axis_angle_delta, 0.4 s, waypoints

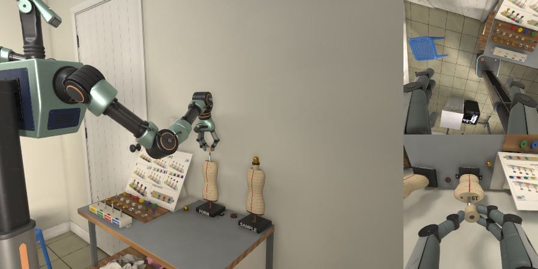R 591 -403 322, 24 -1 -97, 8 100 1, 17, tips 0 -17 145, 12 18 146, -12 16 146. L 314 326 488, 0 0 -100, 0 -100 0, 126, tips 0 75 145, 12 -74 147, -12 -74 147. Base. Camera -498 -995 591, 85 50 -16, 50 -87 -2

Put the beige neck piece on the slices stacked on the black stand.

right position: -0.1 -0.5 -0.6; rotation: 0.58 0.81 0.00 2.1; gripper: 0.2; thumb: 0.0 0.9 -0.3; index: 0.0 -0.8 -0.3; middle: 0.0 -0.7 -0.2
left position: 0.0 0.0 0.0
base: 0.0 0.0 0.0
